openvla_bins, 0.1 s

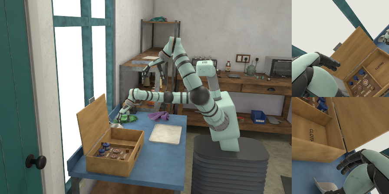R -150 167 1726, -2 96 29, -81 15 -56, 47, tips 13 10 104, 18 69 106, 4 69 106. L 40 -100 1334, -3 96 28, 99 8 -15, 81, tips 13 10 103, 18 -89 104, 3 -90 105. Base. Camera 758, 3 -96 -28

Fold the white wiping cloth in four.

125 133 127 128 127 127 146 128 128 128 128 128 128 128 128 128 128 128 128 128 128 128 255 128 128 128 128 128 128 128 128 128 128 128 128
